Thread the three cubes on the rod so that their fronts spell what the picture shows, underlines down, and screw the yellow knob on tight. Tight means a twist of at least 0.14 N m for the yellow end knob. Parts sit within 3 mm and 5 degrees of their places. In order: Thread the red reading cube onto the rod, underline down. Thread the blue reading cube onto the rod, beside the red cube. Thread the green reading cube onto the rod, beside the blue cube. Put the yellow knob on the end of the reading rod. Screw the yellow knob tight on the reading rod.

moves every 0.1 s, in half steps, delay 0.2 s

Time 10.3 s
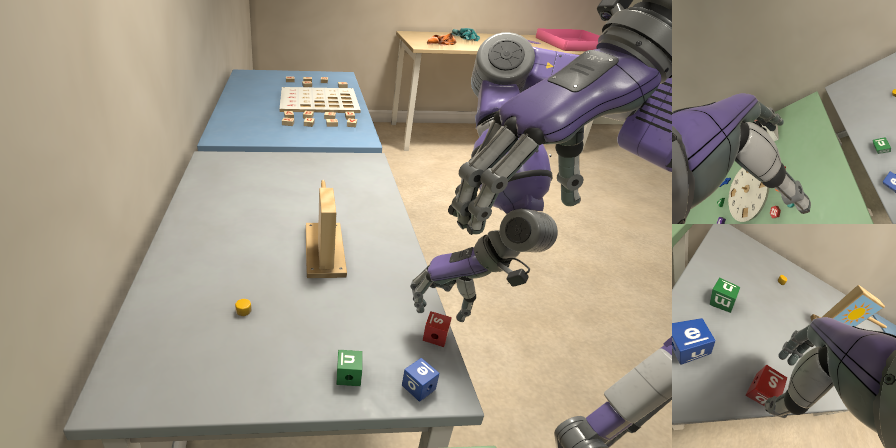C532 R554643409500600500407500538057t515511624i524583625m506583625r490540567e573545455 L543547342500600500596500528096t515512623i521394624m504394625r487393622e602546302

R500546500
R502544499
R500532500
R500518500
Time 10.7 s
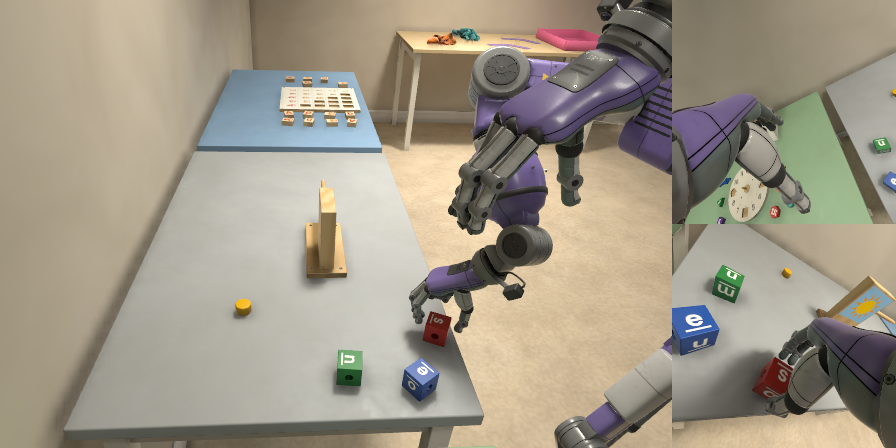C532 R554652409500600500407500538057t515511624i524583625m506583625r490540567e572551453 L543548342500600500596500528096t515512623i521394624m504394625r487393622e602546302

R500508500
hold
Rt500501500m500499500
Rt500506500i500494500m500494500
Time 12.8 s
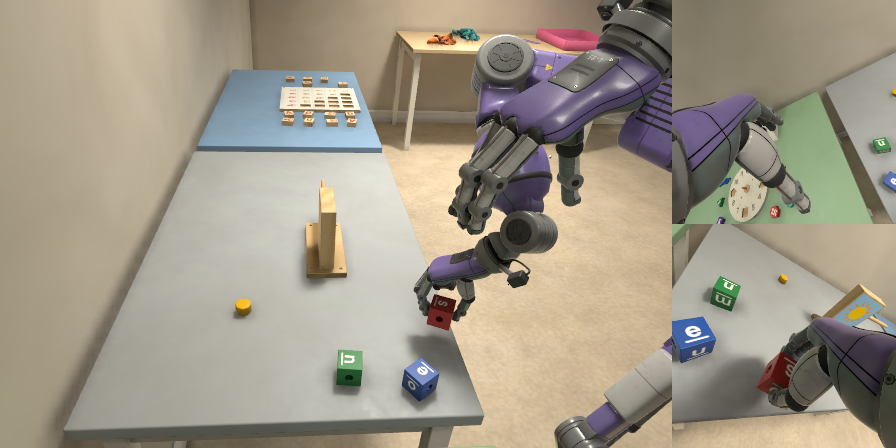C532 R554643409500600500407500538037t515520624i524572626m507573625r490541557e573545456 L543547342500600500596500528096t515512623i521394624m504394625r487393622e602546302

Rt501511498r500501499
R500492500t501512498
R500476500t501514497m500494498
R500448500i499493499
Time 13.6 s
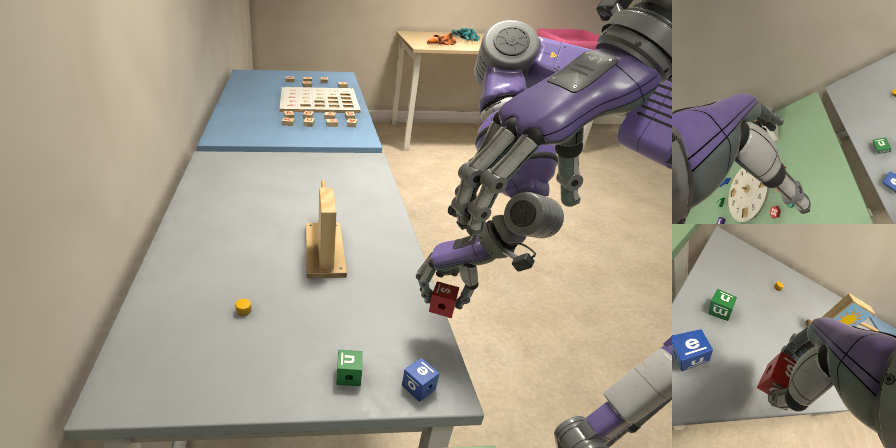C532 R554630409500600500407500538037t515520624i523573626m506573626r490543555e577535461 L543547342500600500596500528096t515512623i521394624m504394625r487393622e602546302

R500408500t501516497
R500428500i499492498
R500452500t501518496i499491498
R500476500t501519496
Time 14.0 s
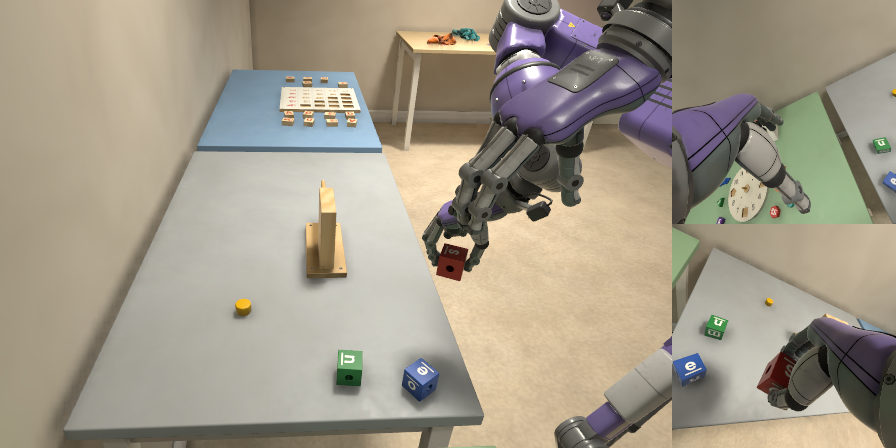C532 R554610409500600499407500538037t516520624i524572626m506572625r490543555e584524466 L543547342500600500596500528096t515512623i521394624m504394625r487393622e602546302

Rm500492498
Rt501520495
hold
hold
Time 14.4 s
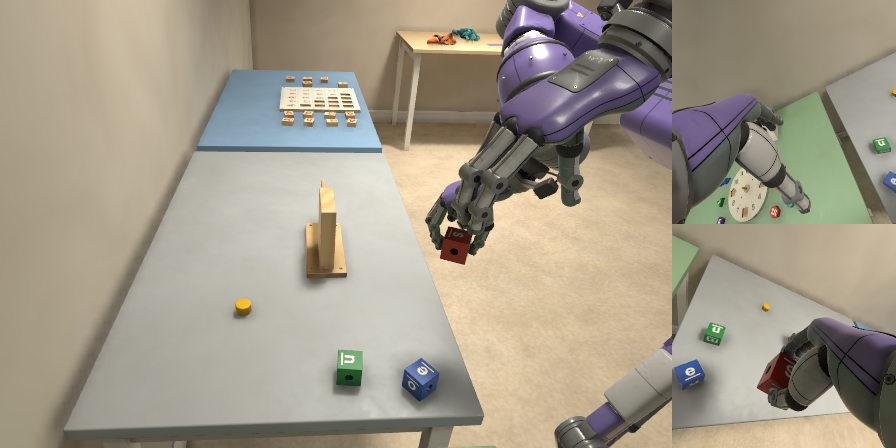C532 R554605409500600500407501538037t515520624i524572625m507572625r490543555e585523467 L543548342500600500596500528096t515512623i521394624m504394625r487393622e602546302

Rt502518496 B503498498
B510493492
B519485485
R493502504 B528477477
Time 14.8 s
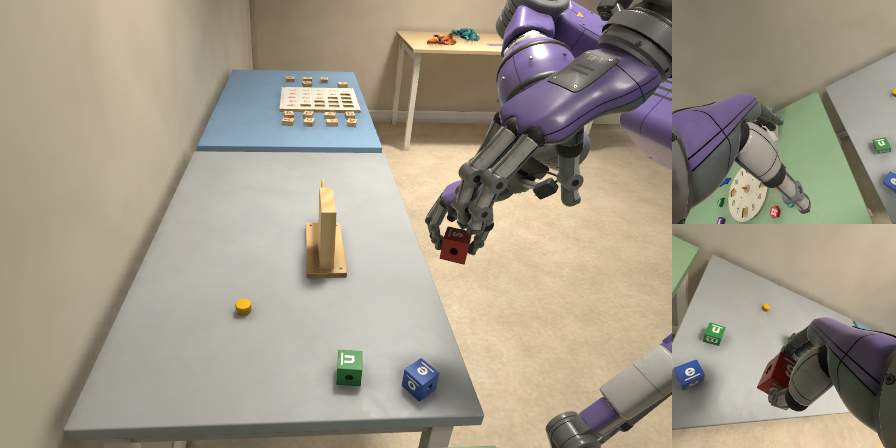C532 R554605410500600500408500538037t515521624i524572625m507573625r490543555e584523468 L543547343500600500596500527096t515512623i521394624m504394625r487393622e600546303

B536470472
Rt502517496 B541466468
B544465465
B544465465
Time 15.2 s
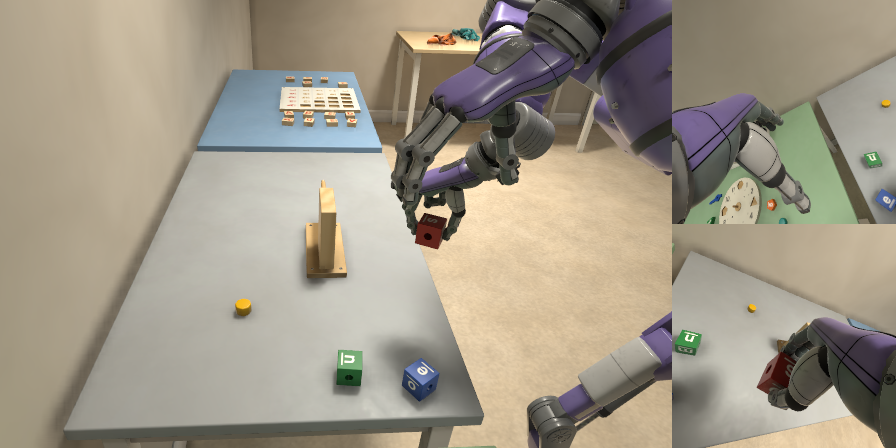C532 R541605425500600500410500544037t515521624i524572625m507573625r490543555e574523483 L525547359500600500598500521096t515512623i521394624m504394625r487393622e578546317

B542466466
Rt501518496 B538469470
B530475475
B522482482
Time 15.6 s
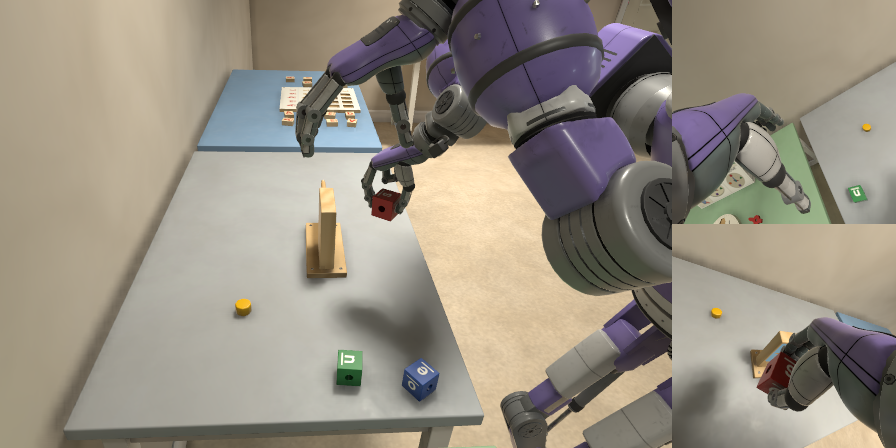C532 R524605447500600499415501553037t516520624i524572625m507572625r490543555e564523501 L502548383500600500599500511096t515512623i521394624m504394625r487393622e551546336

B512490490
hold
hold
hold
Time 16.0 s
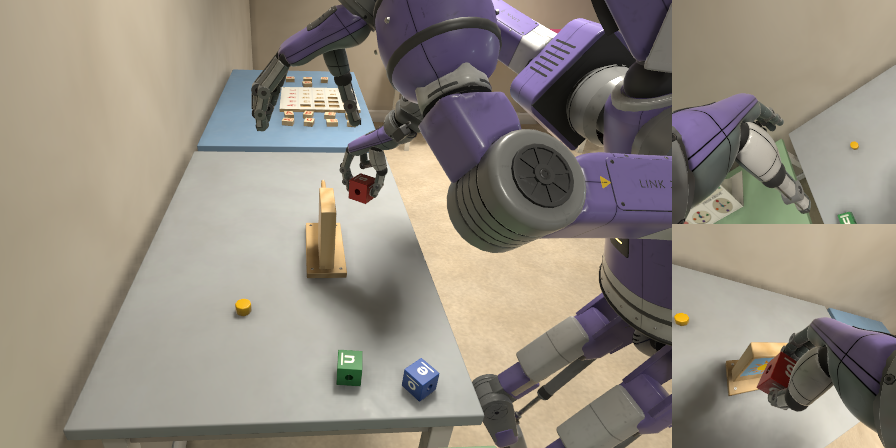C532 R517606459501600499418501557037t515521624i524572625m507573625r490543555e560523508 L492548396500600500600500506096t515512623i521394624m504394625r487393622e542546343

hold
hold
hold
hold
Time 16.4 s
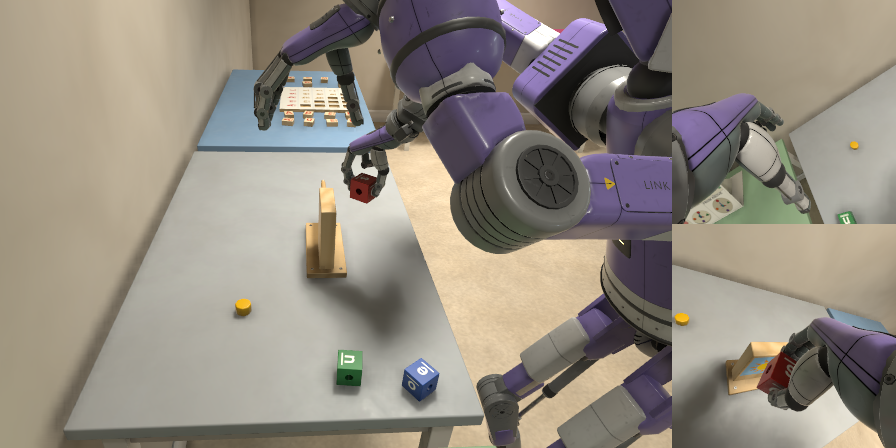C532 R518605458500600499418500557037t515521624i524572625m507572625r490543555e560523508 L493547395500600500600500506096t515512623i521394624m504394625r487393622e542546343

hold
R497500508504494498500
R491500518510486497500
R485500532519474493500
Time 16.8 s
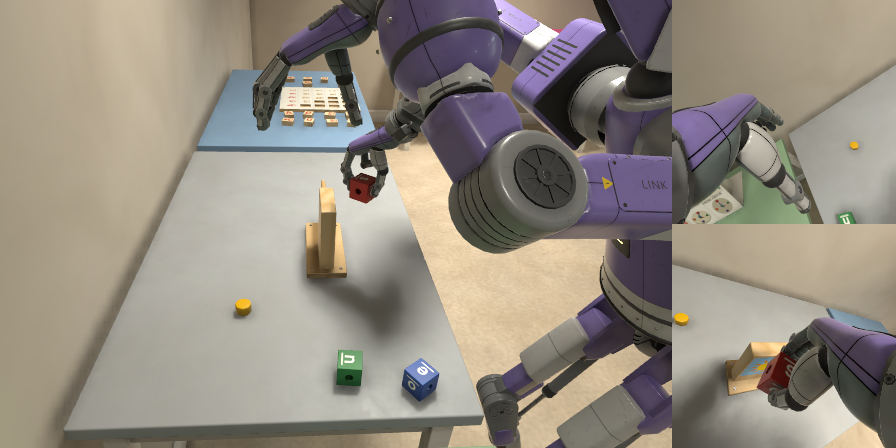C532 R517605459501600501416500554037t515521624i524572625m507572625r490543555e561523508 L493548395500600500600500506096t515512623i521394624m504394625r487393622e542546343

R480500544527462491500
R478500552532456488500
R479500554533454490500
R479502554533452490500
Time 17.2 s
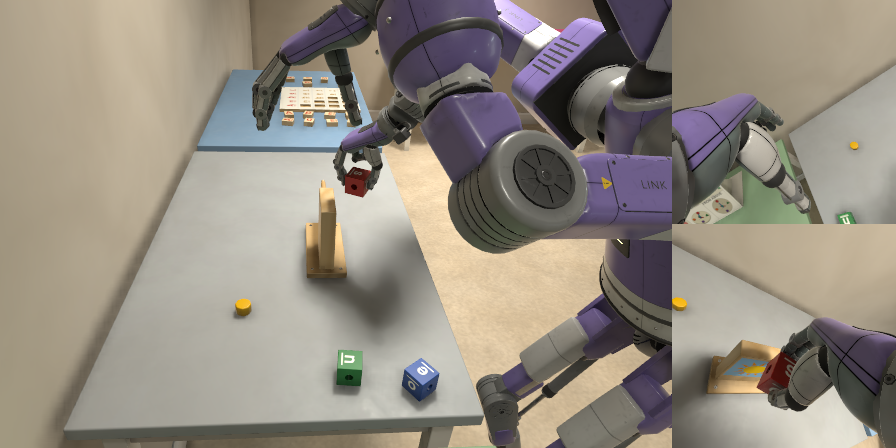C532 R514605468505598518406498534037t515521624i524572625m507572625r490543555e564522511 L493547395500600500600500506096t515512623i521394624m504394625r487393622e542546343

R481504555535450489500
R484504556535452489500
R488506554536452490500
R489506553534452491500
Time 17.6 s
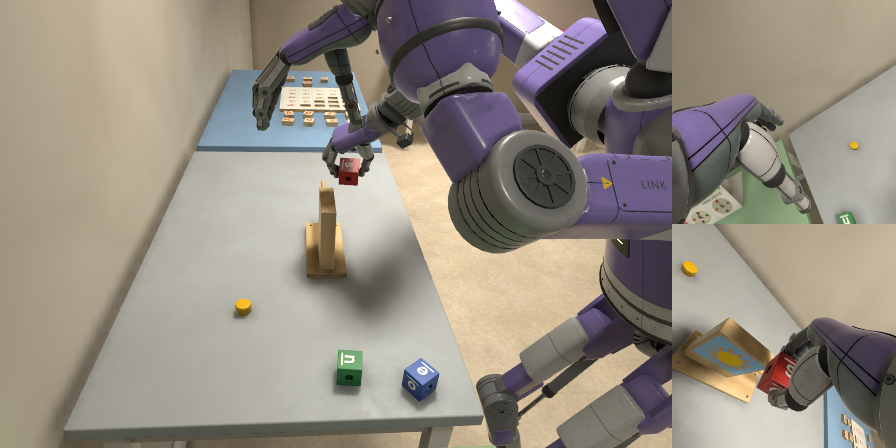C532 R510606480502590543400502499037t515521624i524572625m507573625r490543555e569522514 L493547395500600500600500506096t515512623i521394624m504394625r487393622e542546343

R489508553534452491500
R491510552534452491500
R495512550536452490500t502518496m499491497
R496514549536452490500
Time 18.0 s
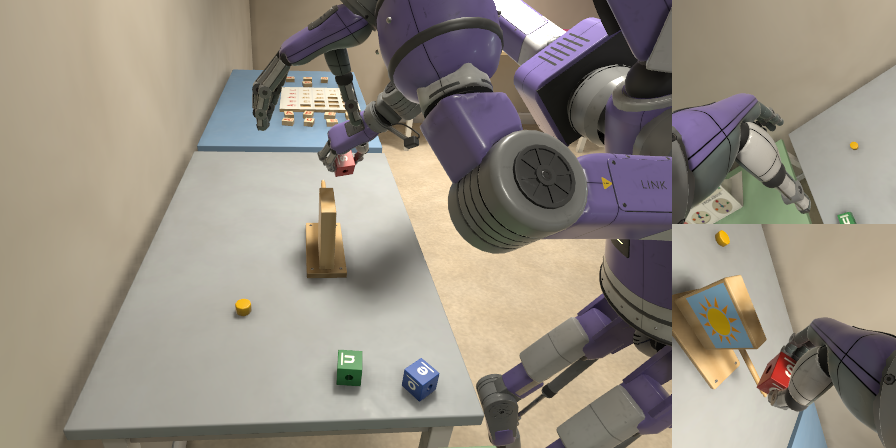C532 R507607491489578562406512468037t515521624i524572625m507573625r490543555e574522518 L493547395500600500600500506096t515512623i521394624m504394625r487393622e542546343

R496514549534452491500
R496516549535454493500
R496516549537454494500t502520495
R497518547537454494500
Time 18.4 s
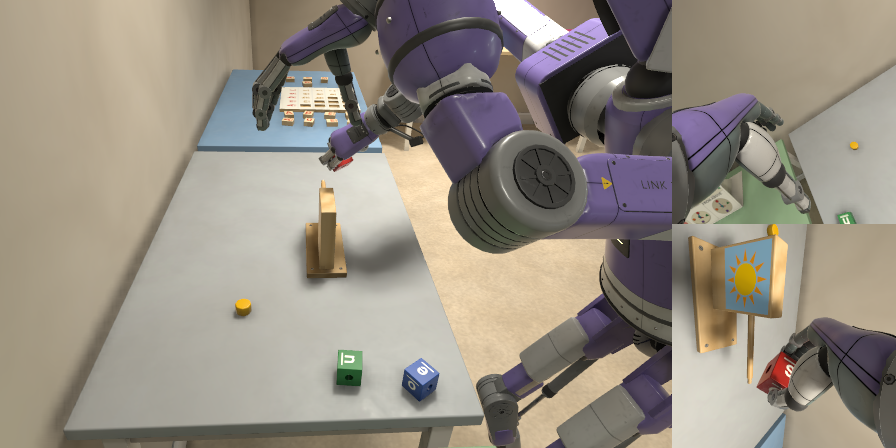C532 R505609502470562573423529443037t516520624i524572625m506572625r490543555e579523521 L493547395500600500600500506096t515512623i521394624m504394625r487393622e542546343

R499518546537454494500
R499520546537454494500
R498520544537456494500
R497522542540456495500
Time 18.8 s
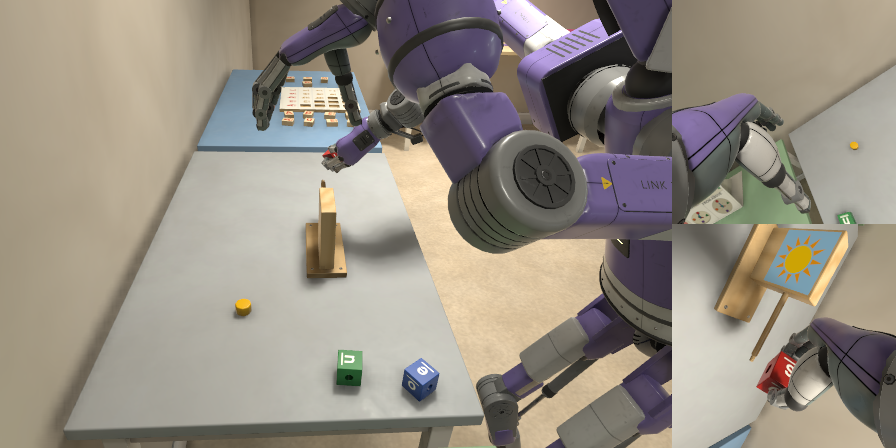C532 R504612512447543573446549432037t517521624i524573625m506572625r490543555e582523523 L493547395500600500600500506096t515512623i521394624m504394625r487393622e542546343

R497522542541456497500
R498524539538458496500
R499524537539458497500e504516507
R497526533541458497500e502522508
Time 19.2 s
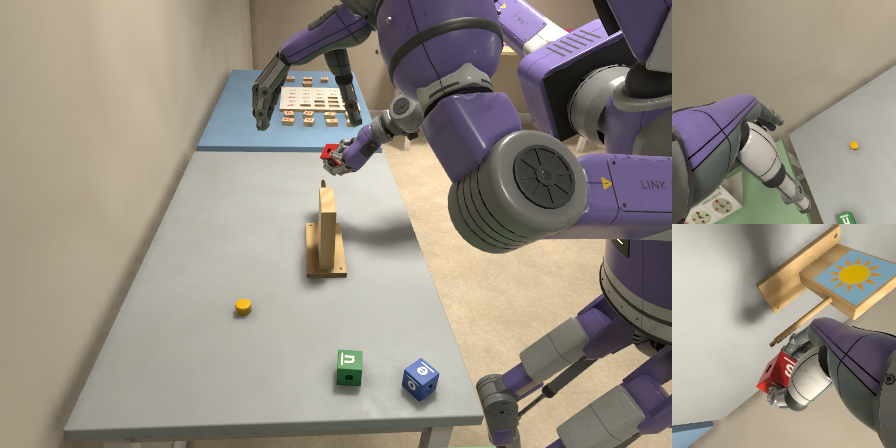C532 R503616520426526563470570436037t517521624i524573625m506572625r490543555e584526525 L493547395500600500600500506096t515512623i521394624m504394625r487393622e542546343

R496528531541456497500t500520495i498490498e506528512
R493528531540458499500e510534515
R493530526541458501500i499490498e506536512
R491532523541458501500
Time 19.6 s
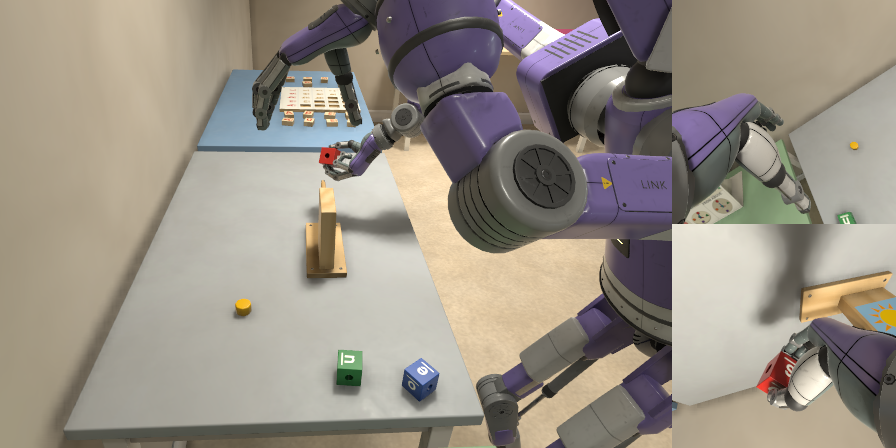C532 R501621526410511542488587452037t516521624i523573625m506572625r490543555e585532527 L493547395500600500600500506096t515512623i521394624m504394625r487393622e542546343

R489530517541458501500m500490497
R488532515541458501500
R488534511541458501500
R490530503537464501500
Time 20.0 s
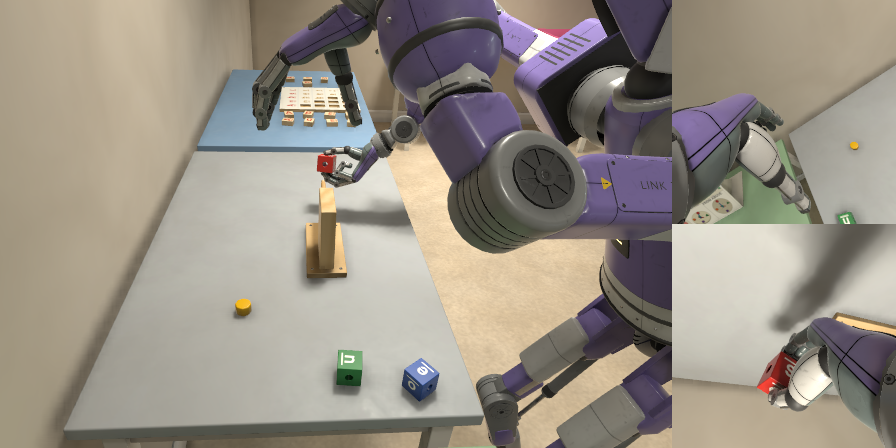C532 R498628529401501515498598479037t516521624i524573625m506572625r490543555e587541530 L493547395500600500600500506096t515512623i521394624m504394625r487393622e542546343

R492524493530470502500
R493512479518482500500
R499506471t501519496
R501500479
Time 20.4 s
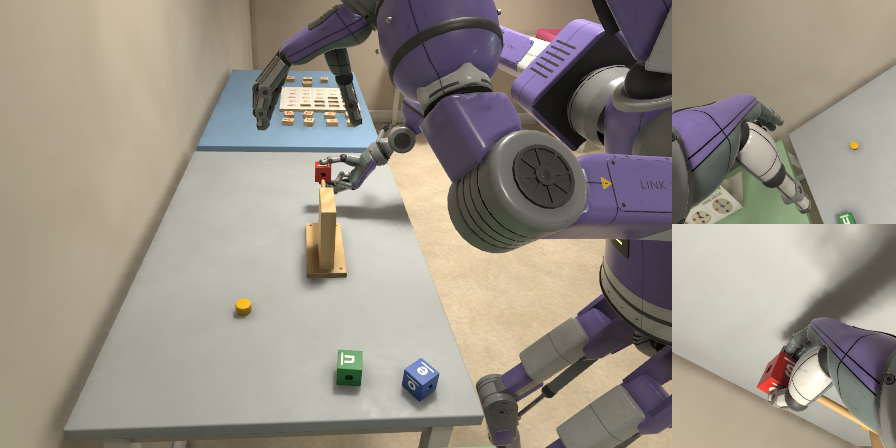C532 R497633527400500494500600500037t516521624i524573625m507572625r490543555e585546530 L493547395500600500600500506096t515512623i521394624m504394625r487393622e542546343

R503500492500500500500
hold
hold
R499500498
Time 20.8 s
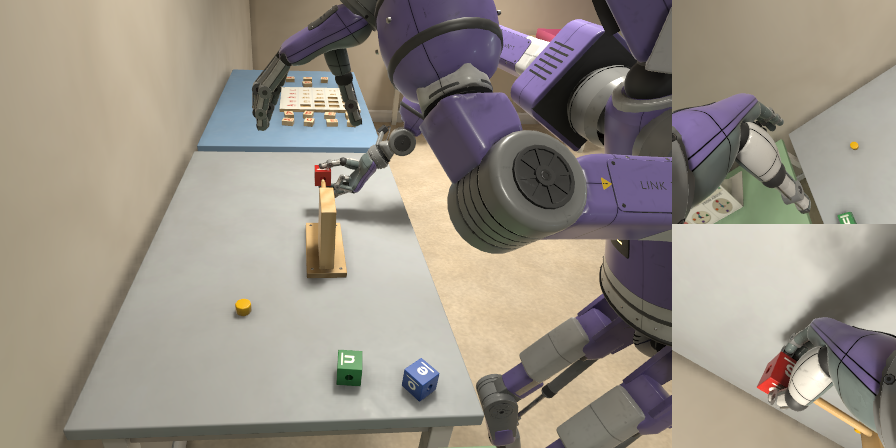C532 R497633524400500493500600501037t516521624i524573625m507572625r490543555e583545529 L493547395500600500600500506096t515512623i521394624m504394625r487393622e542546343

hold
R499498494
R500498491500502500500
R500500487
R502500483
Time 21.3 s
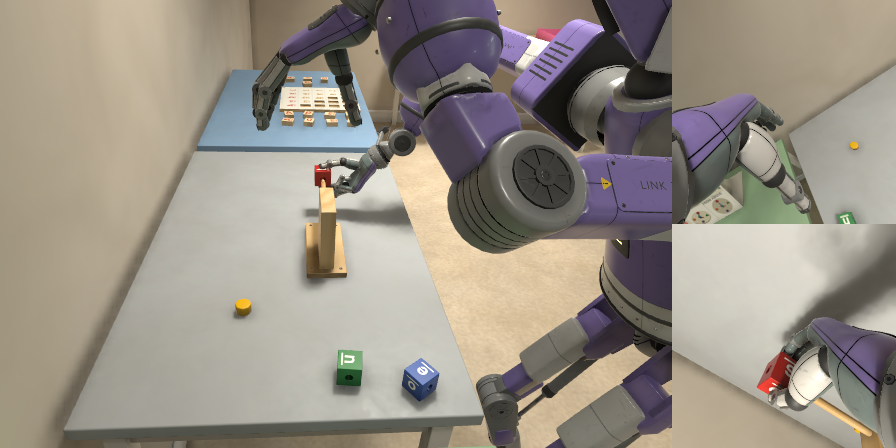C532 R497633523400500493500600501037t516521624i524573625m507572625r490543555e582544528 L493547395500600500600500506096t515512623i521394624m504394625r487393622e542546343

R501500481
R502500478
R501500479
R501500481
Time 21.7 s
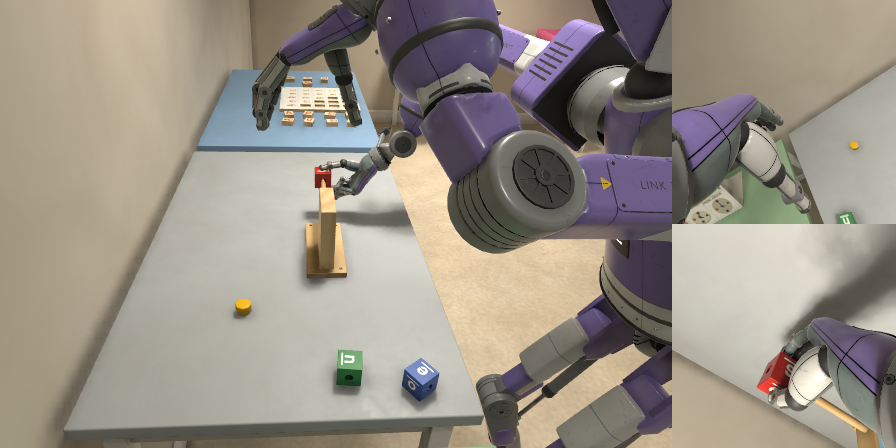C532 R497633520400500494500600501037t516521624i524573625m507572625r490543555e579543527 L493547395500600500600500506096t515512623i521394624m504394625r487393622e542546343

R500498487e484490490
R500500491e487494493
hold
hold
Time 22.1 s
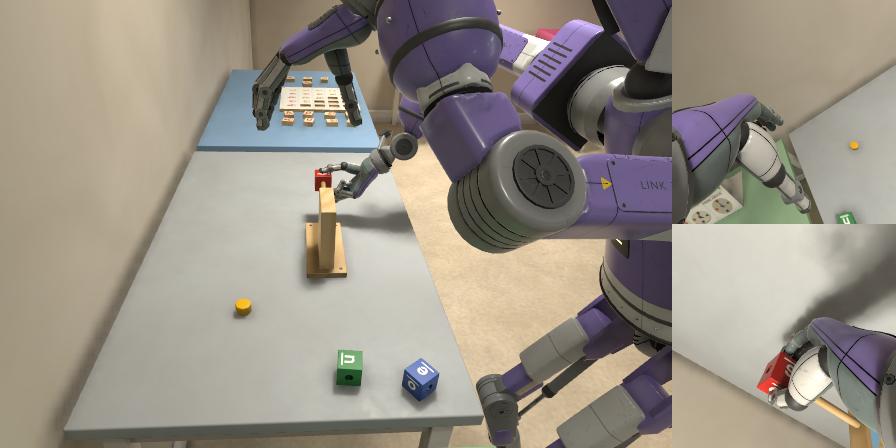C532 R497633517400500494500600501037t516521624i524573625m507572625r490543555e576541525 L493547395500600500600500506096t515512623i521394624m504394625r487393622e542546343

hold
hold
R501498493501500497500
R501498481
R503498462
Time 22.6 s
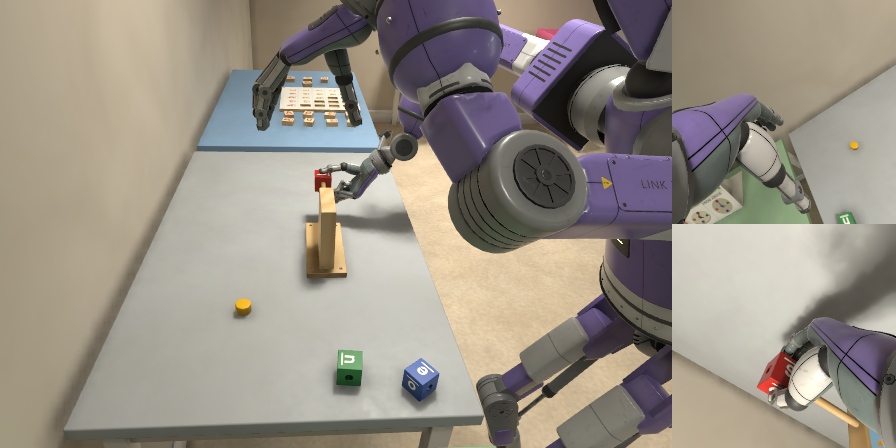C532 R497633516400500494500600501037t516521624i524573625m507572625r490543555e576541525 L493548395500600500600500506096t515512623i521394624m504394625r487393622e542546343

R503500446
R503500437499500498500
R504500435
R506500434501500497500
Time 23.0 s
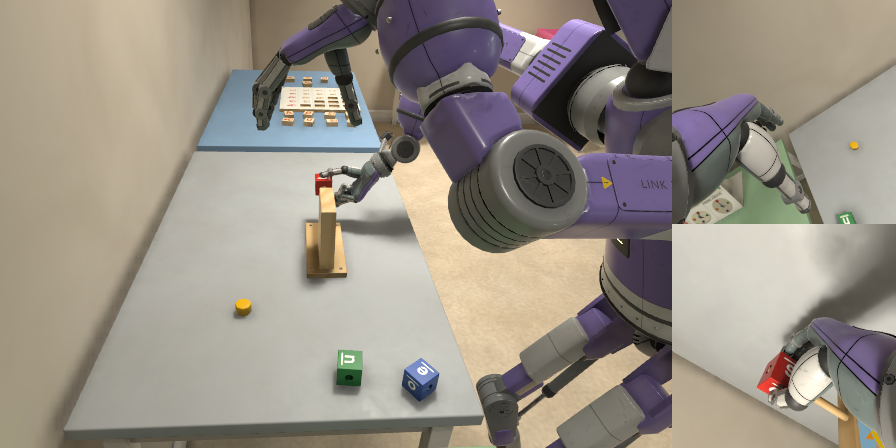C532 R498633508400501494501600501037t515521624i524573625m507572625r490543555e570539521 L493547395500600500600500506096t515512623i521394624m504394625r487393622e542546343

R504500435500500496500e456490464
R504502439e459496465
R506504447m500491497e467502472
R507504462e475506477
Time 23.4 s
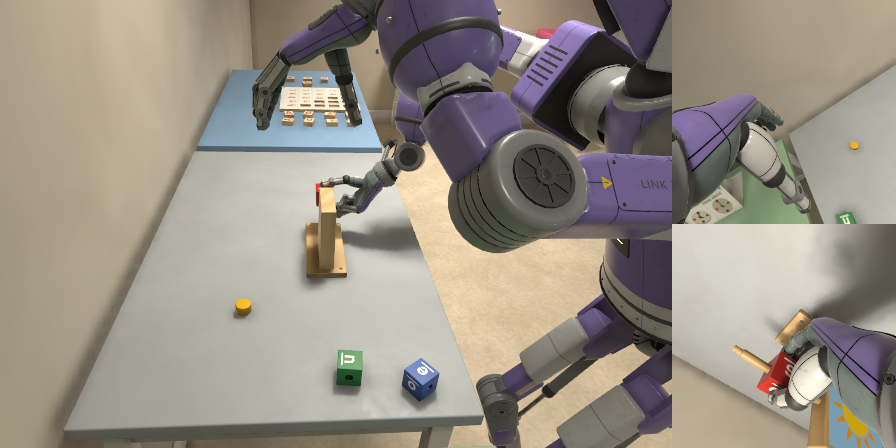C532 R499633494400504494504600501037t515521624i524573625m507572625r490543555e561538514 L493548395500600500600500506096t515512623i521394624m504394625r487393622e542546343

R505504475e484504486
R505504484t501518496i499492499m499492498
R504504491t500514497i499494499m499494499
R503504494t500505500i500498500m500498500
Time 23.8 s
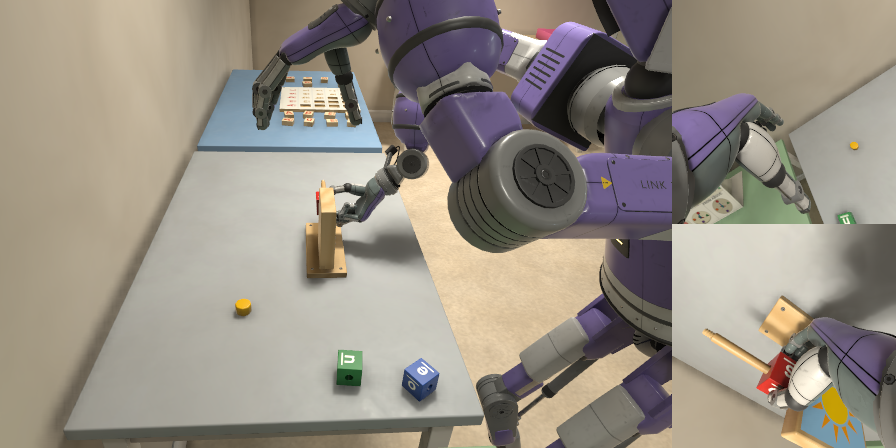C532 R499633487400504494504600501037t516520624i524572625m507572625r490543555e557538511 L493547395500600500600500506096t515512623i521394624m504394625r487393622e542546343

Rt500501500i500501500m500501500
R504502498t500499500i500502500m500502500
Ri500503500m500503500
Rt499499500i500503500m500503500
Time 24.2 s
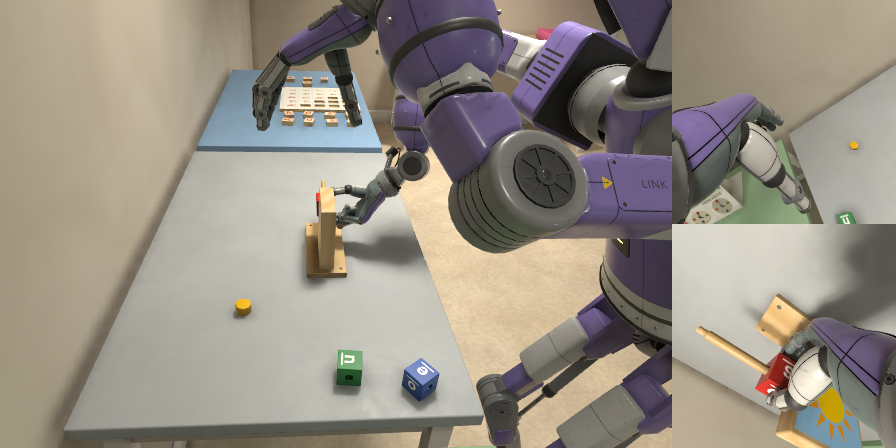C532 R500633486400504494504600501040t516517625i524572626m507572625r490543555e557539511 L493548395500600500600500506096t515512623i521394624m504394625r487393622e542546343

Rt499497500i500506500m500506500r500499502
Rt499494499i500507500m500507500r500499505
Rr500498507
Rt500498500r500498506
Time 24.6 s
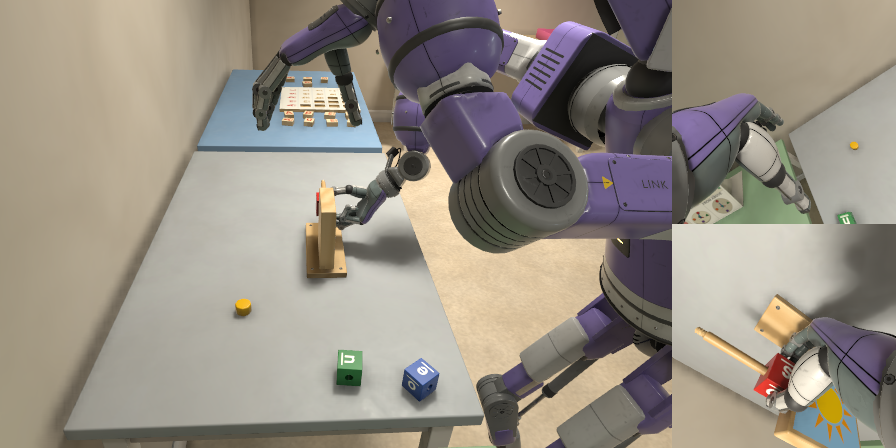C532 R500634486400504494504600501048t516515625i524577626m507577625r490542556e557539511 L493547395500600500600500506096t515512623i521394624m504394625r487393622e542546343

Rr500499505
Rt500501500
Rr500500502
hold
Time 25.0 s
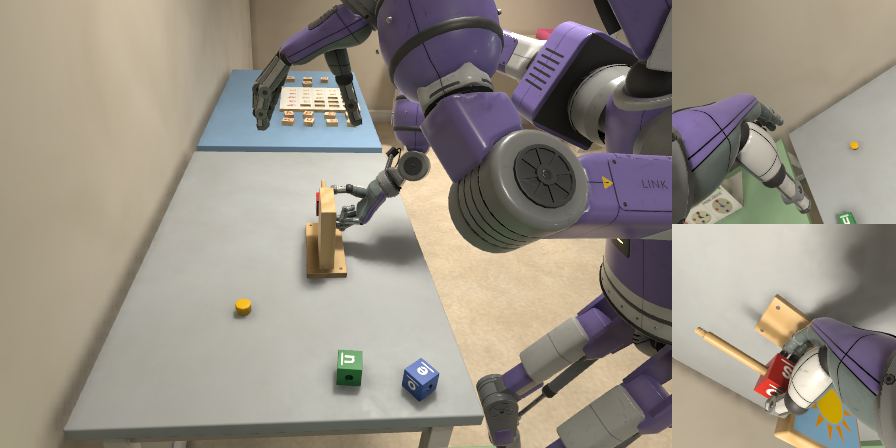C532 R500634486400504494504600501055t515511625i524581626m507581625r490540564e557539511 L493547395500600500600500506096t515512623i521394624m504394625r487393622e542546343

Rr500500501
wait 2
R510498502
R523496501
R539488505
R548476506
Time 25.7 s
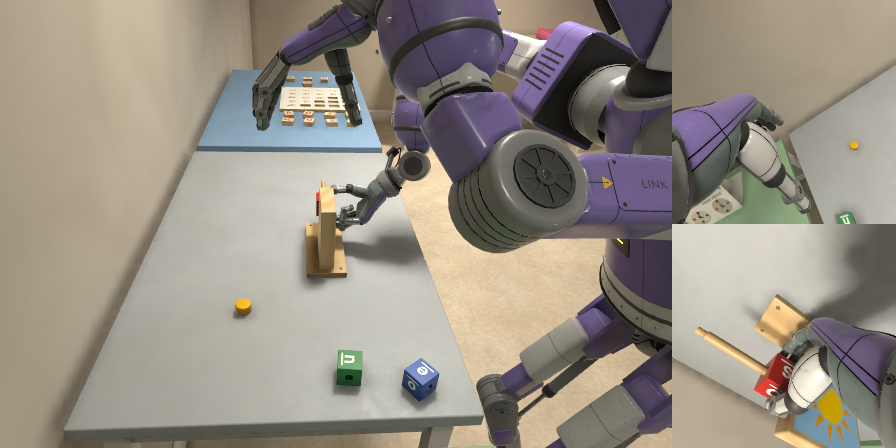C532 R501633486400504494504600501055t515512624i524581626m507581625r490540566e558538512 L493548395500600500600500506096t515512623i521394624m504394625r487393622e542546343

R539448505
R522424502e537428506
R507414501
R502416499
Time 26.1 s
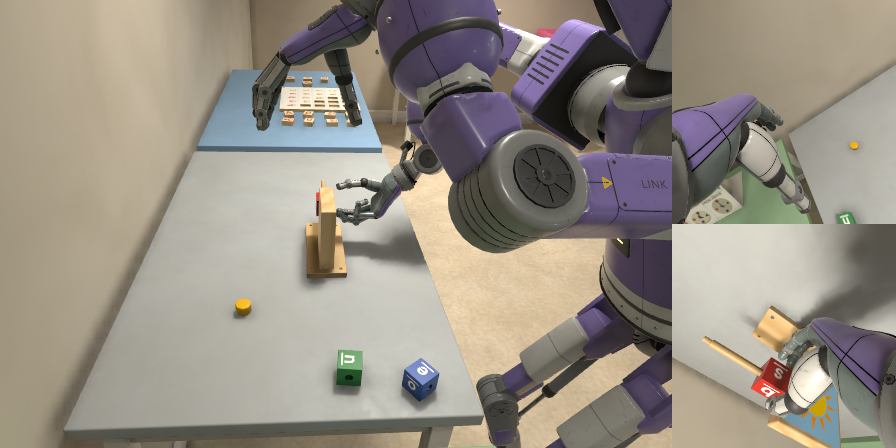C532 R509626487400504494504600501055t515512624i524581626m507581625r490540566e565530515 L493547395500600500600500506096t515512623i521394624m504394625r487393622e542546343

R498438501
R498462501
R498484501
hold
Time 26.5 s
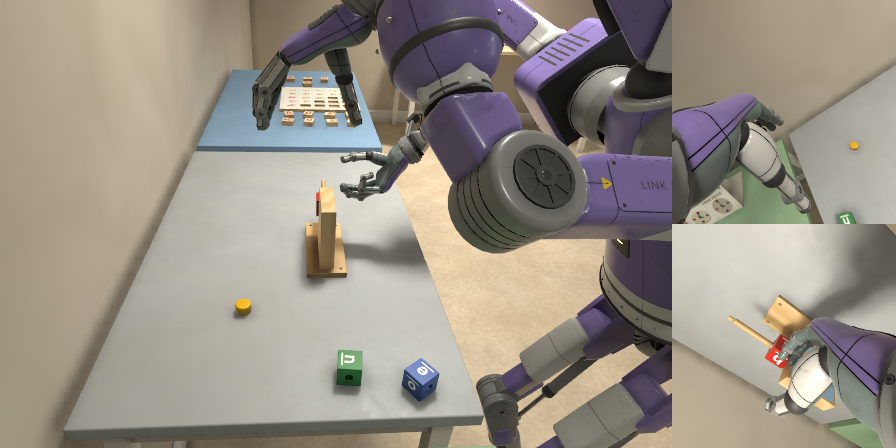C532 R510611487400504494504600501055t515512624i524581626m507581625r490540566e571517513 L493547395500600500600500506096t515512623i521394624m504394625r487393622e542546343

hold
hold
B500495500
B500487500
B500479500
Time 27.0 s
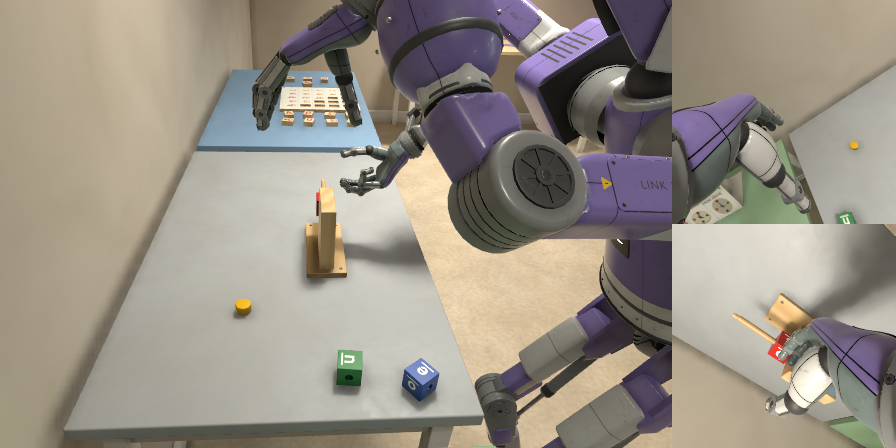C532 R510610487400504494504600501055t515512624i524581626m507581625r490540566e571516514 L493547395500600500600500506096t515512623i521394624m504394625r487393622e542546344

B500473500
R500500504 B500470500
B501472500
B501477500
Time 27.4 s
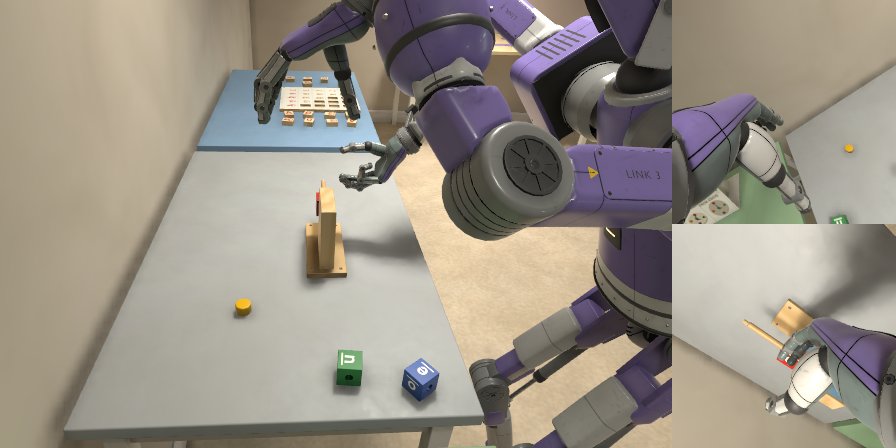C532 R509610496400504494504600501055t515512624i524581626m507581625r490540566e571516524 L492547404500600500600500506096t515512623i521394624m504394625r487393622e541546354

B500485500
hold
hold
hold
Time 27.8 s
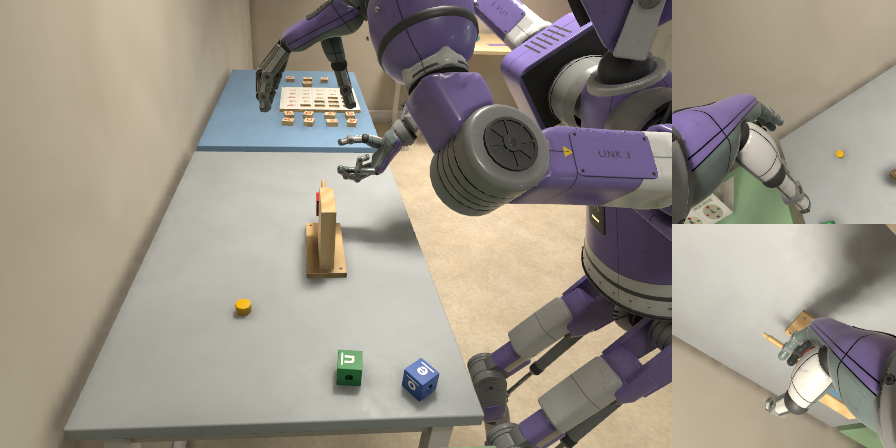C532 R508610505400504494504600501055t515512624i524581626m507581625r490540566e570516531 L492548413500600500600500506096t515512623i521394624m504394625r487393622e541546361

hold
hold
hold
hold
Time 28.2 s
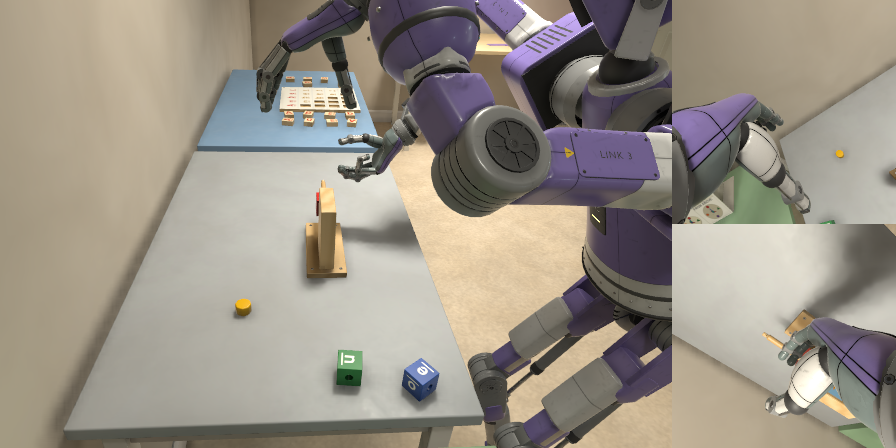C532 R509610504400504494504600501055t515512624i524581626m507581625r490540566e570516530 L492547412500600500600500506096t515512623i521394624m504394625r487393622e541546360

hold
hold
hold
Re505504506
